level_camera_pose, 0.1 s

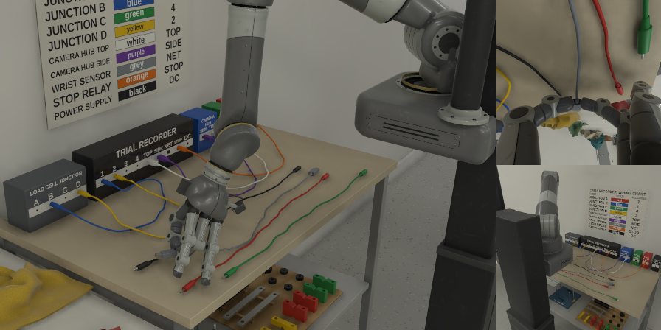R -129 725 1203, -43 86 -26, 42 -6 -91, 9, tips 0 -19 158, 30 104 173, 0 13 161, -30 94 176. Base. Camera 761, 1 40 92, 100 -3 0
R468681551457586474542494409009t500500500i500500500m500500500r500500500 B500500500

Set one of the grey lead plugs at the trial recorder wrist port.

R468678553456586475540494408000t500505497i500504497m500493497
